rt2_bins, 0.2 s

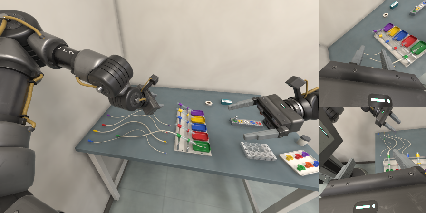R 486 -101 286, -24 90 -37, 95 29 10, 110. L 564 202 241, 83 -16 -53, -46 -74 -50, 46. Camera 132 31 544, 76 28 -58, 35 -94 0

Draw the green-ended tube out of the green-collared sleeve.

0 128 128 128 128 128 128 0 117 121 108 150 131 108 148
